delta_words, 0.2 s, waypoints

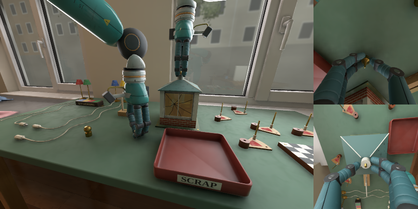R 86 6 413, 0 100 0, -24 0 -97, 24, tips 0 -22 145, 12 19 147, -12 19 147. L -60 177 304, -1 100 0, -60 -1 80, 8, tips 0 16 145, 12 -9 147, -12 -9 147. Base. Head 7 17. Camera 196, 0 30 96, 100 0 0

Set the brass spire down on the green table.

R down 8 close 8t500504500i500495500m500495500 L up 1 open 5t500503500i500497500m500497500 B500500500 E501500
